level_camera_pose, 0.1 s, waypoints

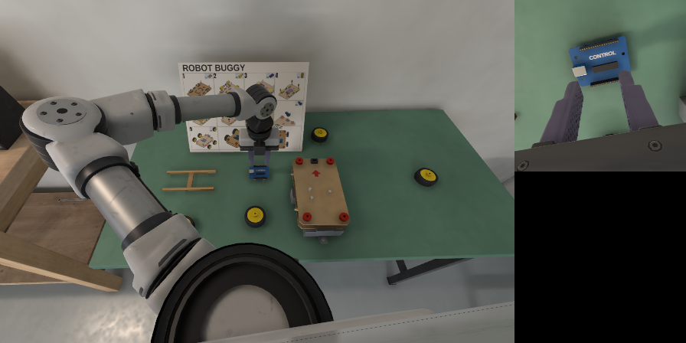R 6 555 442, 0 100 -1, 100 0 2, 36. Base. Head -7 54. Camera 634, 0 81 58, 100 0 0
R502639360500600499600500502036 B500500500 E500500

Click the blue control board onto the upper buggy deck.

R502640360500600500600500501076 E501499
